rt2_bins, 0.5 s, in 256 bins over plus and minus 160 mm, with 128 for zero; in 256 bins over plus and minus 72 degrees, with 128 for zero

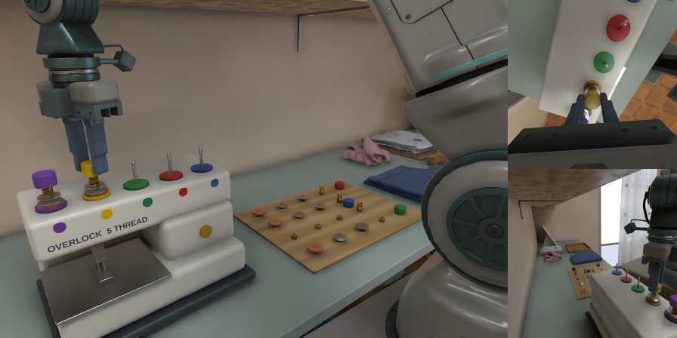R 495 268 257, 0 0 -100, -85 -52 0, 27. Base. Camera -44 329 418, 79 -51 -34, -55 -83 -2

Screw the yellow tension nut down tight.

0 128 128 128 128 128 24 213 128 128 128
